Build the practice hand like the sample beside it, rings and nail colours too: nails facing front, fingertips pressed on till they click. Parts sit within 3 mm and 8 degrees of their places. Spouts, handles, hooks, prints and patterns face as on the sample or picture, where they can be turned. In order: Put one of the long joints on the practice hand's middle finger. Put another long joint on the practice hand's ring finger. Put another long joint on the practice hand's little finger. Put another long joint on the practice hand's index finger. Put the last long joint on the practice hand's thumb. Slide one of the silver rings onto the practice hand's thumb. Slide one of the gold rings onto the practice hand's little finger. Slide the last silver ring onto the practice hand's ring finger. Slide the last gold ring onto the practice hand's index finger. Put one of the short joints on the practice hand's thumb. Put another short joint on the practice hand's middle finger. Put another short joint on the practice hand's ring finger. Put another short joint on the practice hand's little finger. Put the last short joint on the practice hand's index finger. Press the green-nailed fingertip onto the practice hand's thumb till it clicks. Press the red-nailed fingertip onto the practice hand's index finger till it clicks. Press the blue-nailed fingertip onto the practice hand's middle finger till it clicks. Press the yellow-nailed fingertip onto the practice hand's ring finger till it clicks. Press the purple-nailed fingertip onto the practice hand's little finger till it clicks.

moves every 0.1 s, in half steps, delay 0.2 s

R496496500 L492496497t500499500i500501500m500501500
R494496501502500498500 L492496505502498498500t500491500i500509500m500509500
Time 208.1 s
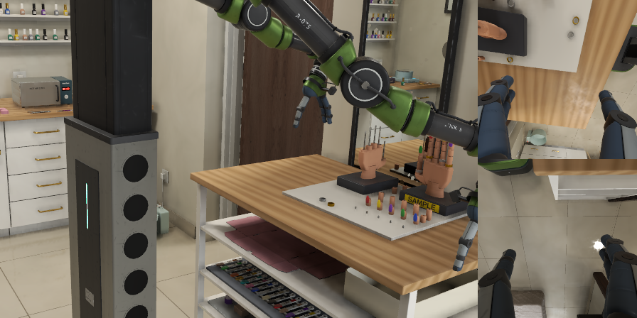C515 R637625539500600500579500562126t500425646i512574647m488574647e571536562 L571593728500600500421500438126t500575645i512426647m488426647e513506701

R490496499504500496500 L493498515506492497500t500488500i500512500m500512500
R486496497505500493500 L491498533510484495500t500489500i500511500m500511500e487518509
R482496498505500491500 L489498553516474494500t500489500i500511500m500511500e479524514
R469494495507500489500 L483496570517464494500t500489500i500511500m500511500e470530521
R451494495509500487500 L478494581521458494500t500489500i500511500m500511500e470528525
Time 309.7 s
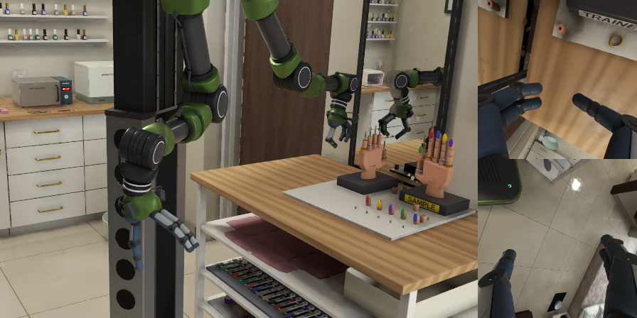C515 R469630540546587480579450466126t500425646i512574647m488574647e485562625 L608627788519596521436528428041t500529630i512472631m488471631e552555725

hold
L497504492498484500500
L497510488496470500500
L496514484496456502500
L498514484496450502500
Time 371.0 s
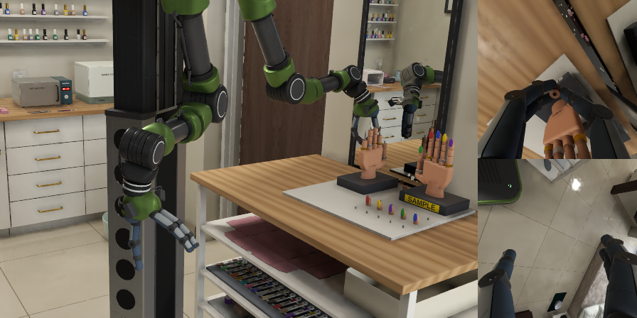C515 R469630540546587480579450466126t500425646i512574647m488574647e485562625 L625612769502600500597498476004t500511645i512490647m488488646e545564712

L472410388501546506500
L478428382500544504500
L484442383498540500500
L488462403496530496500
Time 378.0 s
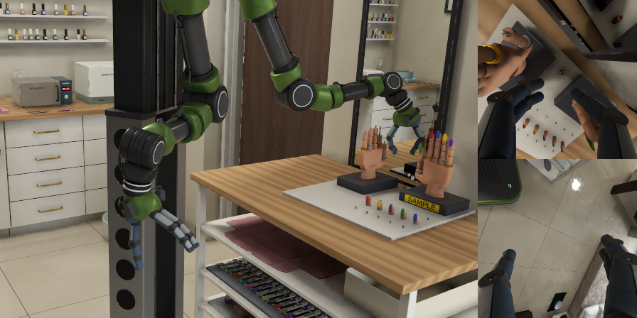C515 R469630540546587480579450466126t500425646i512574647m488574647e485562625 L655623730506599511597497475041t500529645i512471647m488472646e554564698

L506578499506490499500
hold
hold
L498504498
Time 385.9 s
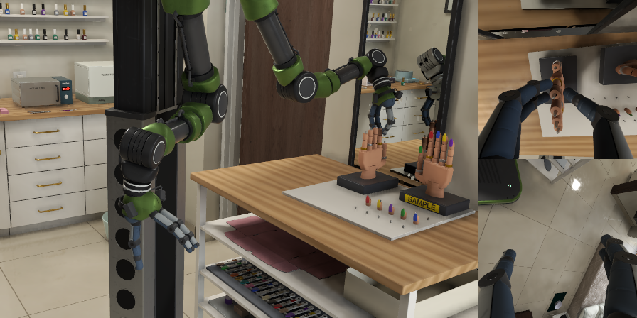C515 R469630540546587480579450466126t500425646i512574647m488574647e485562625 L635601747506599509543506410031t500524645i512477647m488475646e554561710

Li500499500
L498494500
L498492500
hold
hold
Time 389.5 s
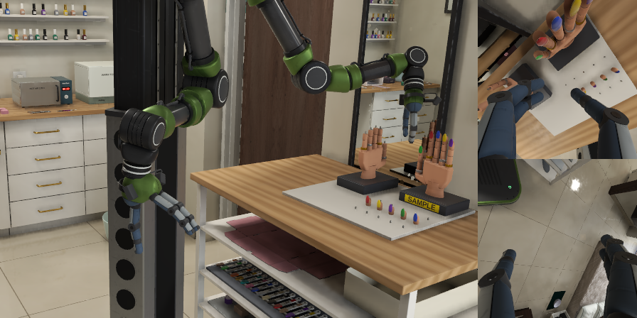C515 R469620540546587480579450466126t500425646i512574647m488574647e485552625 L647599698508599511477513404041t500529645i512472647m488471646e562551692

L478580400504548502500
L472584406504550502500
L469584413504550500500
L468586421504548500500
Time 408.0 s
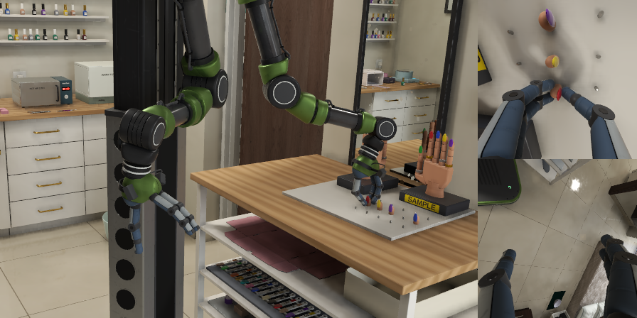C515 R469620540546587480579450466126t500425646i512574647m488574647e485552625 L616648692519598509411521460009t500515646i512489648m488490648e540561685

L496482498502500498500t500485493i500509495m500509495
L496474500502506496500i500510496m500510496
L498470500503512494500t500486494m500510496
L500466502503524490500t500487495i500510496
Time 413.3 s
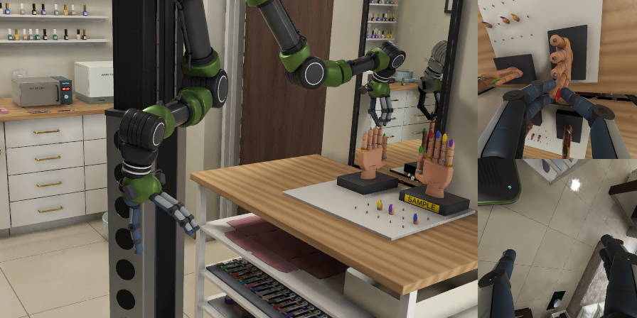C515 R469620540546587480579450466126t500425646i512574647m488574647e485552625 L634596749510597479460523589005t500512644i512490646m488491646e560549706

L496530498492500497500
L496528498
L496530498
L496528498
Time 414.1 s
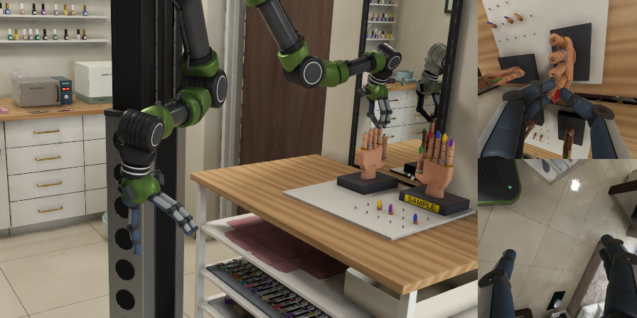C515 R468620540546586480579450466126t500425646i512574647m488574647e485552625 L634598750513596475460528588003t500510643i512489646m488490646e559549707

L496498496
L496498496
hold
hold
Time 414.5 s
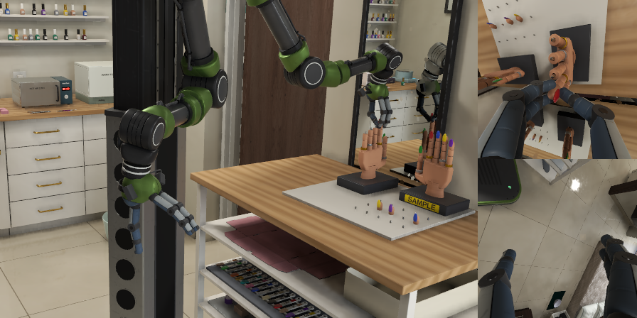C515 R469620540546587480579450466126t500425646i512574647m488574647e485552625 L634597750512596475460527588004t500510643i512489646m488490646e559549707

hold
L496496498
hold
L498494498m500514494
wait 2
Lt500488495i500510496m500511496
Lt500496499i500504499m500504499
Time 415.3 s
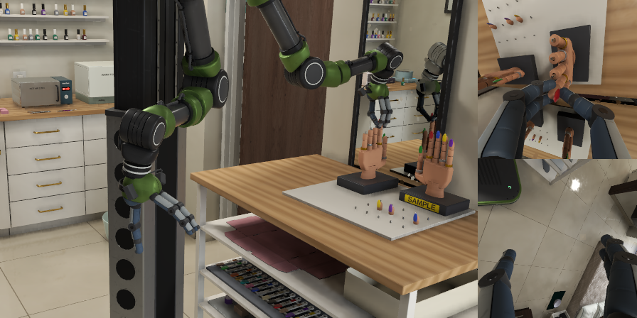C515 R469620540546587480579450466126t500425646i512574647m488574647e485552625 L634597750511596475460527588005t500511644i512489647m488489646e559549707

Lt500501500i500499500m500499500
Lt500502500i500498500m500498500
Lt500503499i500497499m500497499
L496498500t500504500i500495500m500495500
Lt500514501i500485500m500485500
L496498500t500514501i500481500m500480500
Lt500511501i500488500m500487500
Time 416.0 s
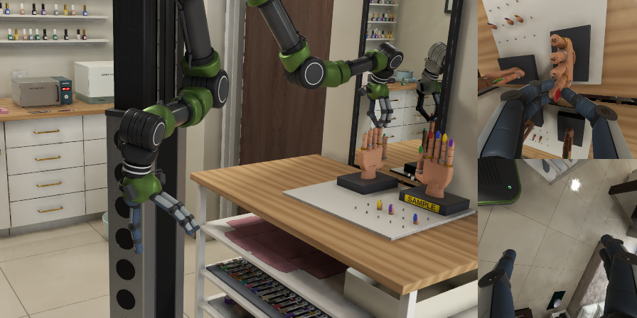C515 R469620540546587480579450466126t500425646i512574647m488574647e485552625 L634597749511596475460527588014t500516644i512485646m488485646e559549707

Li500495500m500495500
hold
Li500501500
Lt500501500
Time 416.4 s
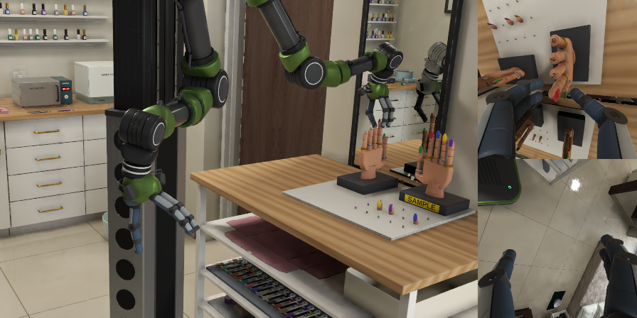C515 R469620540546587480579450466126t500425646i512574647m488574647e485552625 L634597750511596475460527588041t500529645i512471646m488471646e559549707

L498496498
L498490498
L498476498
L498456498500502498500
L500424498496504498500
L505400493494506497500
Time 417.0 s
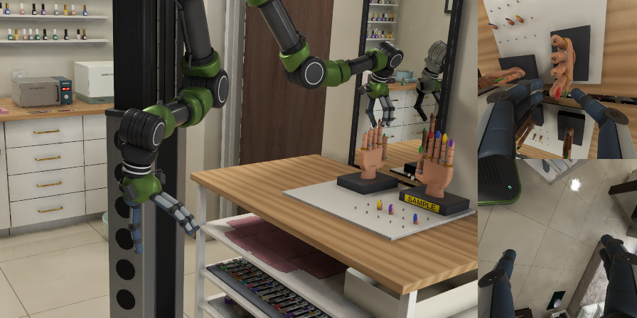C515 R469620540546587480579450466126t500425646i512574647m488574647e485552625 L634594750511596475460527588041t500530645i512471646m488471646e559549707

L516396484489502495500
L527416469487498495500
L539462446485490493500
L544510423485480493500
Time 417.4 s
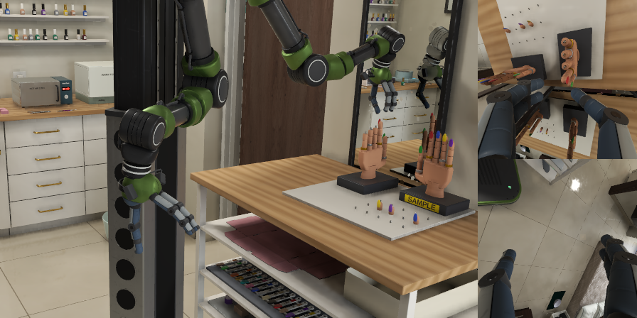C515 R469620540546587480579450466126t500425646i512574647m488574647e485552625 L637579747514594470462533586041t500530645i512471646m488471646e563546709

L542550403487474495500
L535574392491468495500
L526584387494466497500
L520588383496462496500
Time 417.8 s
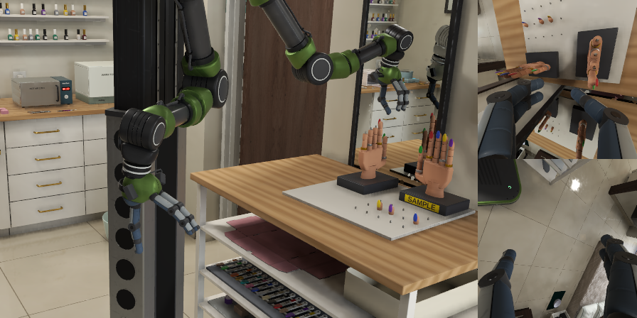C515 R469620540546587480580450466126t500425646i512574647m488574647e485552625 L645586732521592467452539578041t500530645i512471646m488471646e564546705

L514588380496462496500
L507588377498460496500
L503584375498458498500
L499580373500456498500
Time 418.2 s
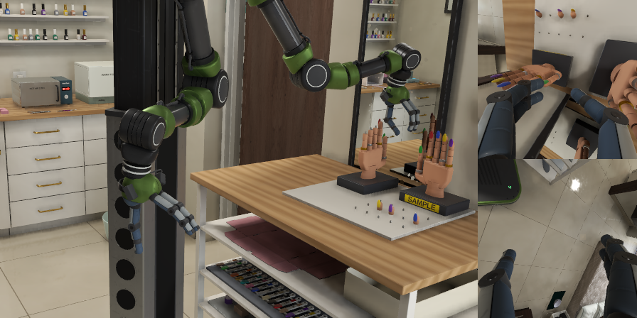C515 R469620540546587480579450466126t500425646i512574647m488574647e485552625 L648598716528591470439541568041t500530645i512471646m488471646e561551696

L495576370500454500500
L490572368500452502500
L486566369500452504500
L485560373502450504500
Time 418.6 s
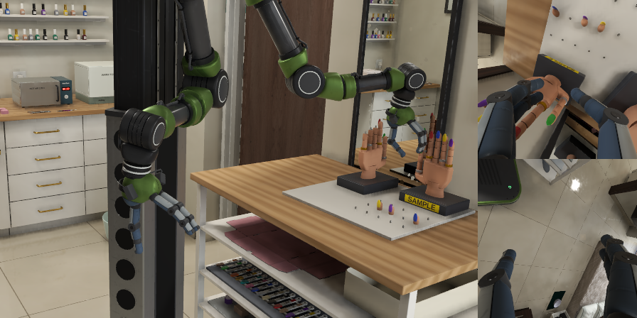C515 R469620540546587480580450466126t500425646i512574647m488574647e485552625 L648611696535591477424541551041t500530645i512471646m488471646e556554688

L483554379503450506500
L482546385503450506500
L483538395501450508500
L482532403501450510500
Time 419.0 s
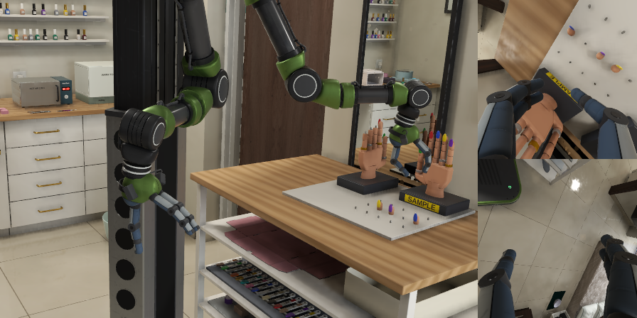C515 R469620540546587480579450466126t500425646i512574647m488574647e485552625 L646620677537592488412538529041t500530645i512471646m488471646e555555681

L485526415501450512500
L484522423499450512500
L485518435499450514500
L488514445497450514500
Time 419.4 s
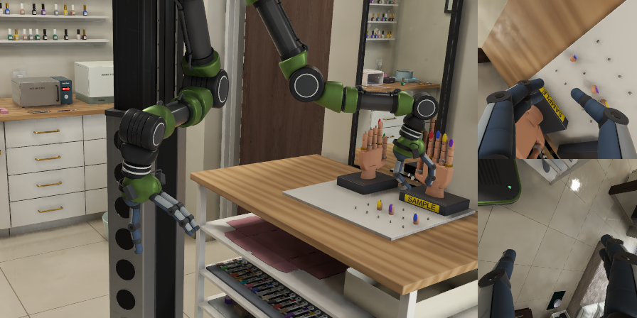C515 R469620540546587480579450466126t500425646i512574647m488574647e485552625 L644625663533594499406533504041t500530645i512471646m488471646e558553675

L490510459497452514500
L493506471497456514500
L494502483497464512500
L497500490497472510500
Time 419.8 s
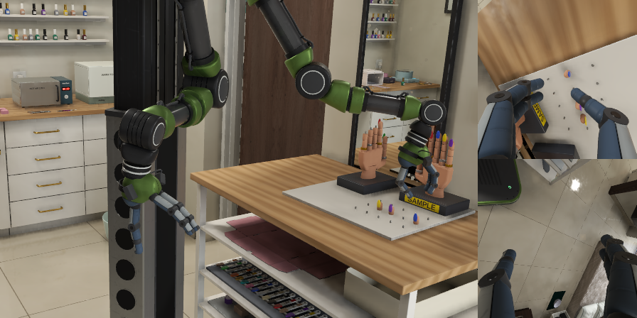C515 R469620540546587480579450466126t500425646i512574647m488574647e486552625 L643628655524597506406525476041t500530645i512471646m488471646e562550672

hold
hold
hold
hold
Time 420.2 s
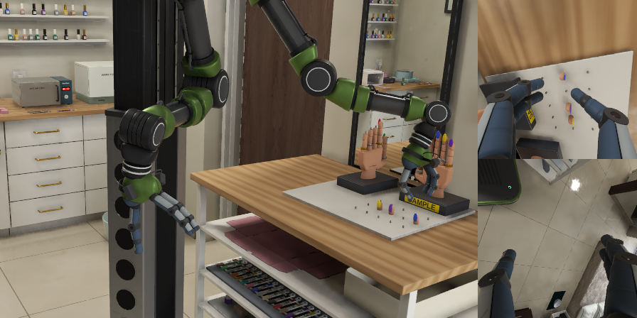C515 R469620540546587480579450466126t500425646i512574647m488574647e486552625 L643628654520598507408521467041t500530645i512471646m488471646e565549672

hold
R498504500 L498502500
R498518500e498518500 L498516500e500518500
R498536500e498536500 L498534500e500536500
R498552500e498552500 L498552500e500552500
R498556500e498558500 L498556500e500558500
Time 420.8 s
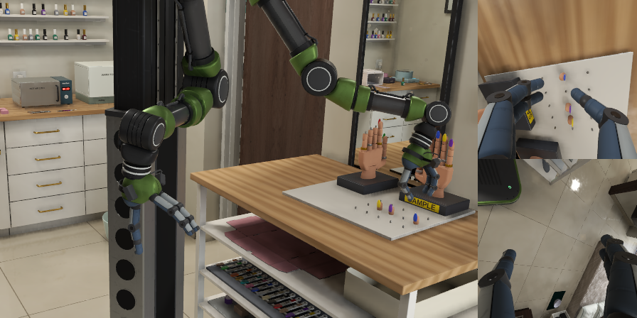C515 R469621540546587480579450466126t500425646i512574647m488574647e485554625 L643629654520598507408521467041t500530645i512471646m488471646e565550672

R498548500e498552500 L498548500e500552500
R498532500e498536500 L498530500e500536500
hold
hold
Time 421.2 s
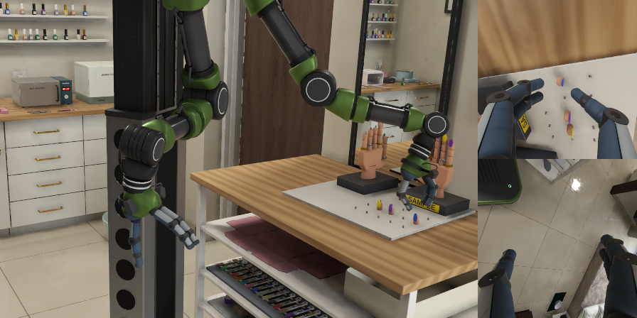C515 R469630540546587480579450466126t500425646i512574647m488574647e485562625 L643638654520598507408521467041t500530645i512471646m488471646e565559672

hold
hold
L498518500500498500500t500495500i500505500m500504500
L498534500
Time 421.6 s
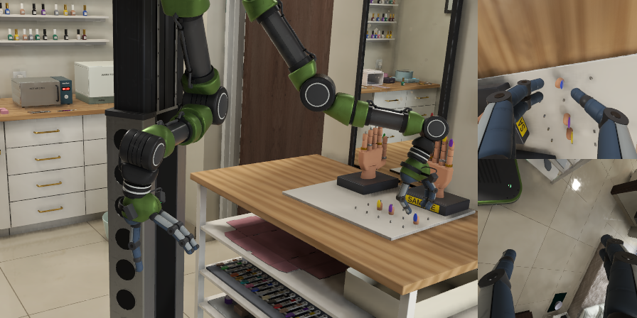C515 R469631540546587480579450466126t500425646i512574647m488574647e486563625 L642639654520598507408521467041t500530645i512471646m488471646e565560672

L498546502i500505500m500504500
L498544502t500496500i500505500m500504500
L498532502t500496500i500505500m500504500
L498520500t500496500i500505500m500504500
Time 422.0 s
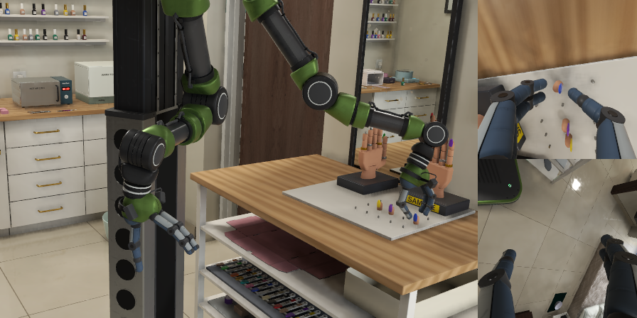C515 R469631540546587480579450466126t500425646i512574647m488574647e485563625 L643645654519598507408521466031t500524645i512477646m488475646e568558672

L498510500t500496500i500505500m500504500
L498504500t500496500i500505500m500504500
Lt500496500i500505500m500504500
Lt500496500i500505500m500504500
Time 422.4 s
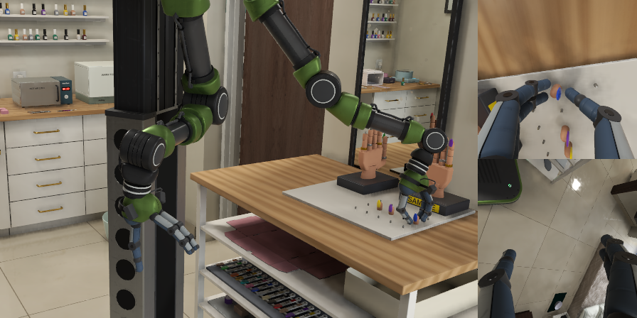C515 R469631540546587480579450466126t500425646i512574647m488574647e486563625 L643648655520598507408521467019t500519645i512484647m488481646e569557671

Lt500496500i500505500m500504500
Lt500496500i500505500m500504500
Lt500496500i500505500m500504500
Lt500501500i500502500m500504500
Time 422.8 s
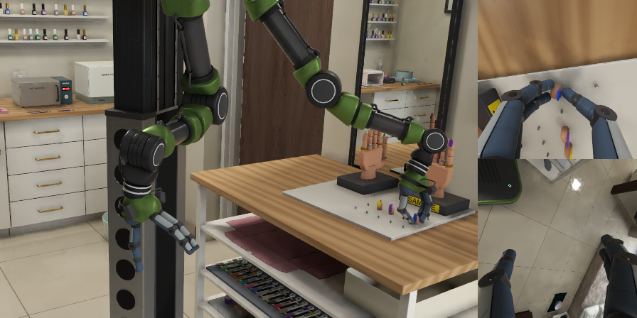C515 R469631540546587480579450466126t500425646i512574647m488574647e485563625 L643648655520598507408521467011t500515645i512488647m488485646e569557671

L498490500t500501500i500500499m500505500
L496480500t500496498i500504498m500502499
L498472500500506498500t500489496i500507497m500504498
L498468500500516496500t500488495i500508497m500504497
